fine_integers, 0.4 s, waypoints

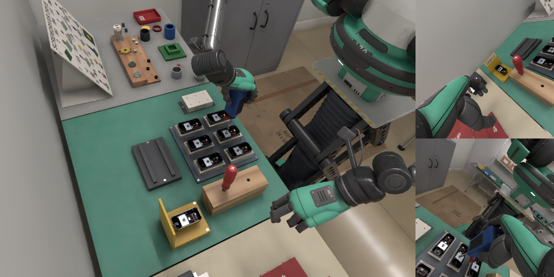R 375 -127 997, -12 -3 -99, -99 -6 12, 35, tips 7 21 124, 23 69 125, 5 73 125, -13 69 123, -27 67 109. L 442 240 1007, -1 -3 -100, -97 26 0, 54, tips 15 -12 124, 23 -81 125, 6 -81 126, -10 -40 66, -21 -40 59. Base. Camera 775 337 1584, -35 -49 -80, -89 45 11
37498,-12720,99707,22094,-20792,-943,3540,679,2086,12352,2319,6902,12501,499,7349,12536,-1285,6914,12250,-2719,6704,10911,44241,23954,100745,18937,-24758,211,5379,1507,-1223,12434,2349,-8094,12512,612,-8110,12553,-982,-3991,6609,-2097,-3952,5949,0,0,0

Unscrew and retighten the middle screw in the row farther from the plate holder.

37468,-12763,100341,22088,-20814,-958,2062,1706,6273,10769,2040,4733,11740,367,5715,11939,-1143,6219,12077,-2712,6691,10909,44162,24082,100797,18938,-24762,224,5388,1513,-1166,12433,2348,-8111,12514,610,-8114,12549,-984,-3992,6606,-2073,-3953,5963,14,-1,4
